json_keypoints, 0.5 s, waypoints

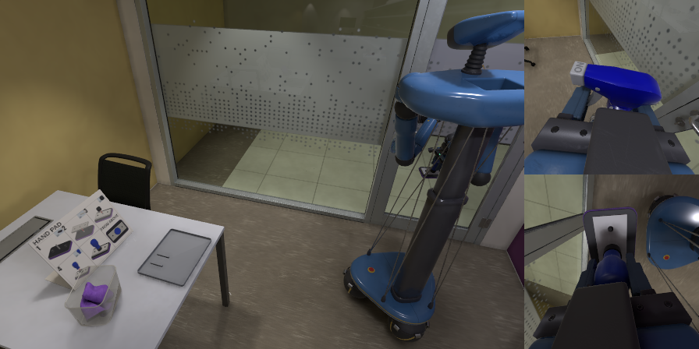R 325 -241 206, 25 -2 -97, -97 -1 -25, 46. L 472 10 466, 70 58 -41, 64 -77 0, 62. Base. Camera -1250 1043 1281, 82 -8 -56, -10 -100 0
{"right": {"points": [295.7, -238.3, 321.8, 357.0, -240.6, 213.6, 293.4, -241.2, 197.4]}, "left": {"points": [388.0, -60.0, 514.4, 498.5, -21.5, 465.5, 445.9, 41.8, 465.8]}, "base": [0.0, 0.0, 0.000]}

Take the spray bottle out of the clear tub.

{"right": {"points": [295.4, -238.4, 322.3, 352.1, -240.7, 212.9, 298.0, -241.2, 199.1]}, "left": {"points": [387.7, -60.0, 515.1, 497.5, -20.7, 466.2, 446.4, 40.9, 466.4]}, "base": [2.2, -17.9, -0.020]}
